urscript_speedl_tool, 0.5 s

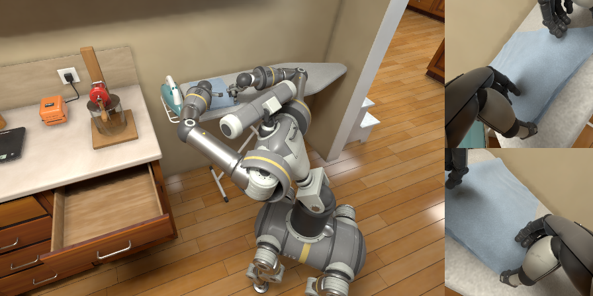R 54 850 1237, -2 100 5, -33 -6 94, 49, tips 13 8 105, 18 70 106, 3 70 105, -10 71 102, -24 72 92. L -78 850 1186, 0 100 7, 3 7 -100, 31, tips 12 -9 105, 12 -70 106, 5 -36 62, -8 -34 55, -18 -33 50. Camera 1768, 0 71 71, 100 0 0

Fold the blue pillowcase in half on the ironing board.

speedl(in_tool([-0.001, -0.003, 0.046, 0.00, 0.00, 0.00]), a=5) # right
rq_move(103) # right
set_thumb([0.000, 0.004, 0.002]) # right
set_index([0.000, -0.002, -0.001]) # right
set_middle([0.000, -0.004, 0.000]) # right
set_ring([0.000, -0.004, 0.000]) # right
set_little([0.000, -0.003, 0.000]) # right
speedl(in_tool([0.001, 0.003, 0.046, 0.00, 0.00, 0.00]), a=5) # left
rq_move(158) # left
set_thumb([0.000, -0.004, -0.001]) # left
set_index([0.000, 0.003, 0.000]) # left
set_middle([0.000, 0.000, 0.000]) # left
set_ring([0.000, 0.000, 0.000]) # left
set_little([0.000, 0.000, 0.000]) # left
